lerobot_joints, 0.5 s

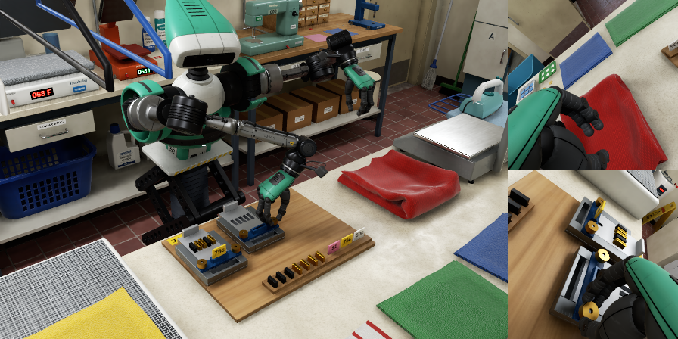R joints 120 8 -121 72 103 -106 155, 543 -106 63, 1 -1 -100, -19 -98 0, 16, tips 15 30 124, 23 60 125, 6 63 125, -10 43 56, -22 42 51. L joints 107 74 -62 113 82 -92 37, 481 304 264, 1 0 -100, -100 0 -1, 24, tips 15 -28 124, 24 -66 125, 7 -66 125, -10 -40 66, -22 -39 60. Torso joints 217. Base. Camera 1347 -924 870, -64 59 -49, 67 74 2
{"right_j1.pos": 120.0, "right_j2.pos": 8.3, "right_j3.pos": -121.0, "right_j4.pos": 71.8, "right_j5.pos": 103.1, "right_j6.pos": -105.6, "right_j7.pos": 154.6, "right_grip.pos": 17, "right_thumb_x.pos": 14.6, "right_thumb_y.pos": 30.4, "right_thumb_z.pos": 124.0, "right_index_x.pos": 23.5, "right_index_y.pos": 60.3, "right_index_z.pos": 124.8, "right_middle_x.pos": 6.2, "right_middle_y.pos": 62.9, "right_middle_z.pos": 125.3, "right_ring_x.pos": -10.4, "right_ring_y.pos": 42.6, "right_ring_z.pos": 56.0, "right_little_x.pos": -22.1, "right_little_y.pos": 42.3, "right_little_z.pos": 51.0, "left_j1.pos": 107.0, "left_j2.pos": 73.5, "left_j3.pos": -62.3, "left_j4.pos": 113.0, "left_j5.pos": 82.2, "left_j6.pos": -92.4, "left_j7.pos": 37.3, "left_grip.pos": 25, "left_thumb_x.pos": 15.0, "left_thumb_y.pos": -27.6, "left_thumb_z.pos": 124.3, "left_index_x.pos": 24.0, "left_index_y.pos": -66.1, "left_index_z.pos": 125.3, "left_middle_x.pos": 6.7, "left_middle_y.pos": -66.3, "left_middle_z.pos": 125.3, "left_ring_x.pos": -10.1, "left_ring_y.pos": -39.9, "left_ring_z.pos": 66.2, "left_little_x.pos": -21.6, "left_little_y.pos": -38.7, "left_little_z.pos": 59.7, "t1.pos": 216.6, "forward.pos": 0.0, "left.pos": 0.0, "turn_left.pos": 0.0}

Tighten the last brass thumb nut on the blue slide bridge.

{"right_j1.pos": 119.8, "right_j2.pos": 8.0, "right_j3.pos": -120.4, "right_j4.pos": 70.1, "right_j5.pos": 104.3, "right_j6.pos": -107.3, "right_j7.pos": 155.7, "right_grip.pos": 24, "right_thumb_x.pos": 14.4, "right_thumb_y.pos": 26.2, "right_thumb_z.pos": 124.2, "right_index_x.pos": 23.8, "right_index_y.pos": 63.9, "right_index_z.pos": 125.0, "right_middle_x.pos": 6.2, "right_middle_y.pos": 66.5, "right_middle_z.pos": 125.5, "right_ring_x.pos": -10.6, "right_ring_y.pos": 42.8, "right_ring_z.pos": 55.8, "right_little_x.pos": -21.6, "right_little_y.pos": 41.8, "right_little_z.pos": 51.2, "left_j1.pos": 107.0, "left_j2.pos": 73.6, "left_j3.pos": -62.3, "left_j4.pos": 113.0, "left_j5.pos": 82.2, "left_j6.pos": -92.4, "left_j7.pos": 37.3, "left_grip.pos": 25, "left_thumb_x.pos": 15.0, "left_thumb_y.pos": -27.2, "left_thumb_z.pos": 124.3, "left_index_x.pos": 23.6, "left_index_y.pos": -66.7, "left_index_z.pos": 125.3, "left_middle_x.pos": 6.7, "left_middle_y.pos": -66.4, "left_middle_z.pos": 125.3, "left_ring_x.pos": -10.2, "left_ring_y.pos": -39.9, "left_ring_z.pos": 66.1, "left_little_x.pos": -21.3, "left_little_y.pos": -38.7, "left_little_z.pos": 59.8, "t1.pos": 216.4, "forward.pos": 0.1, "left.pos": 0.0, "turn_left.pos": 0.0}
